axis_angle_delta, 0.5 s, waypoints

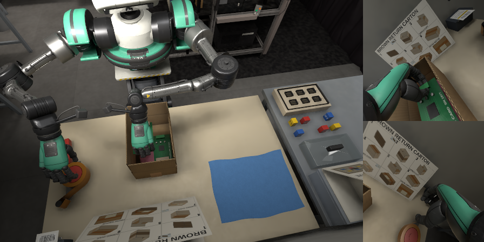R 555 -242 1066, 1 0 -100, 100 0 1, 40, tips 15 20 124, 21 74 126, 4 74 125, -12 74 122, -28 76 109. L 479 -36 964, 0 1 -100, -100 5 0, 11, tips 15 -34 124, 20 -60 125, 4 -60 125, -13 -59 121, -27 -57 109. Base. Camera 818 66 1711, -50 9 -86, 17 99 0

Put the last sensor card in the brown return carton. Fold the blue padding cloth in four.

right position: 0.0 0.0 0.0; rotation: -0.30 0.12 0.95 0.2; gripper: 4.0; thumb: 0.0 0.0 0.0; index: 0.0 0.0 0.0; middle: 0.0 -0.1 0.0; ring: 0.0 0.0 0.0; little: 0.0 0.0 0.0
left position: 0.1 -0.6 -6.9; rotation: -0.10 -0.02 0.99 0.7; gripper: 0.0; thumb: 0.2 -2.3 -0.9; index: 0.0 1.4 -0.5; middle: 0.0 0.4 -0.1; ring: 0.0 0.3 -0.1; little: 0.0 0.0 0.0
base: 0.0 0.0 0.0
